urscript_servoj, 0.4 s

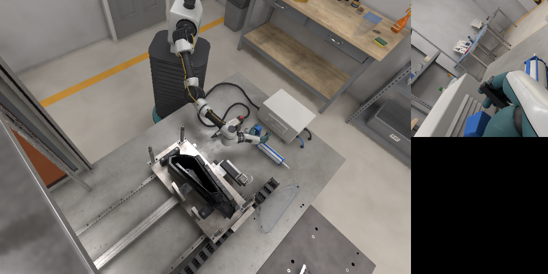R joints 38 51 45 129 -55 1, 605 -519 132, 53 85 -3, 85 -53 0, 66, tips 16 8 126, 21 99 126, 4 79 124, -12 91 122, -28 102 104. Torso joints 278. Base. Camera 291 -1285 1182, 0 51 -86, 97 19 11
servoj([0.6605, 0.8976, 0.7883, 2.2496, -0.9554, 0.0102])
rq_move(81)
set_thumb([0.016, 0.008, 0.126])
set_index([0.021, 0.099, 0.126])
set_middle([0.004, 0.079, 0.124])
set_ring([-0.012, 0.091, 0.122])
set_little([-0.028, 0.102, 0.104])
set_torso([0.278])
set_base([0.000, 0.000, 0.0000])

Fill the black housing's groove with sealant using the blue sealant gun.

servoj([0.6640, 0.8963, 0.7838, 2.2463, -0.9573, 0.0096])
rq_move(178)
set_thumb([0.016, 0.033, 0.124])
set_index([0.021, 0.072, 0.125])
set_middle([0.004, 0.061, 0.122])
set_ring([-0.012, 0.084, 0.122])
set_little([-0.028, 0.104, 0.103])
set_base([0.000, 0.000, -0.0004])
